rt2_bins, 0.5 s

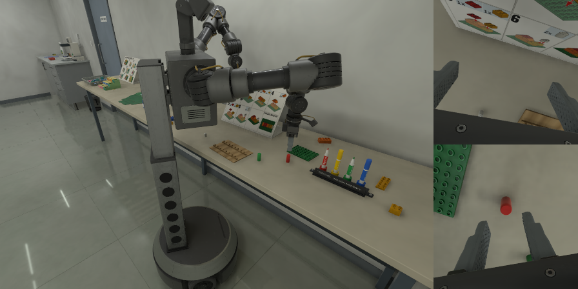R 474 -200 90, 0 0 -100, -49 -87 0, 40. L 350 299 198, -1 0 -100, 57 -82 0, 110. Base. Camera -55 -1015 606, 19 86 -48, 97 -22 -2

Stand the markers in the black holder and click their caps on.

0 128 128 87 128 128 128 161 128 128 128 128 128 128 0 128 128 128
